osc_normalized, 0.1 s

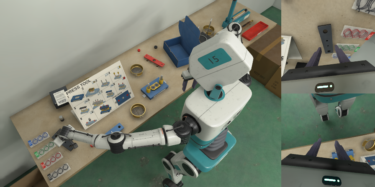R 284 -121 979, 0 0 -100, 37 93 0, 59. L 583 689 849, 46 13 -88, -27 96 0, 59. Base. Camera -179 702 2172, 43 -38 -82, -65 -76 0

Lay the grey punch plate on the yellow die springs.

[0.000, 0.000, 0.000, 0.000, 0.000, 0.000, 0.07, -0.004, 0.000, -0.053, 0.000, 0.000, 0.000, 0.08, 0.000, 0.000, 0.000]
